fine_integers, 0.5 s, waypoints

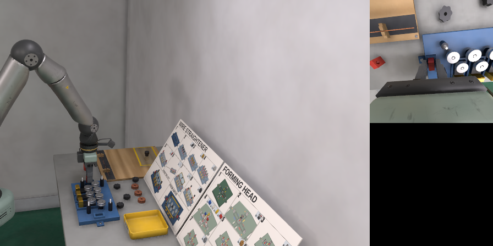R 353 -261 31, 0 -1 -100, -80 -59 0, 22. Base. Camera -945 -993 807, 91 25 -33, 29 -96 7
35285,-26098,3143,27998,-14126,4,2234,0,0,0

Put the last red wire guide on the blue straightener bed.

36381,-25394,6349,28245,-13612,32,2234,0,0,-2
